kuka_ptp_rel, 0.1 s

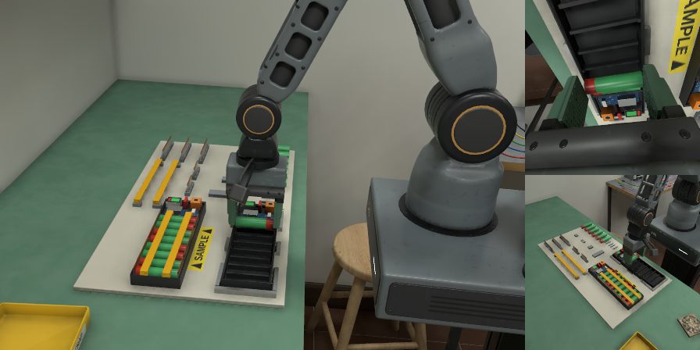R joints -3 21 135 -1 25 -88, 377 17 59, 0 -1 -100, 100 4 0, 64. Torso joints 515. Base. Camera 291 849 559, 8 -89 -45, -99 -11 5

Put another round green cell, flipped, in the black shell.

PTP_REL {A1 -0.10, A2 0.61, A3 -0.05, A4 -0.02, A5 -0.55, A6 0.12}
GRIP(54.0)
